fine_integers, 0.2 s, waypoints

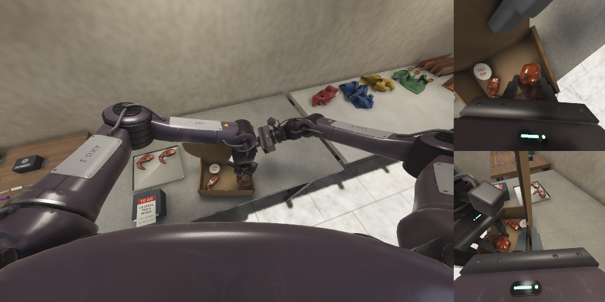R 510 -87 991, -4 87 -50, 100 5 0, 8. L 415 -71 925, 12 -7 -99, -49 -87 0, 43. Base. Head 0 57. Camera 127 -2 1555, 54 0 -84, 0 -100 0
50985,-8707,99109,-15359,-16134,-8888,759,41525,-7096,92490,29959,-7886,2110,4258,0,0,0,-15,10002

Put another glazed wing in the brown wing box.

50973,-8712,99131,-15365,-16140,-8886,715,41531,-7099,92072,29960,-7885,2108,4024,2,-10,1,-41,9997
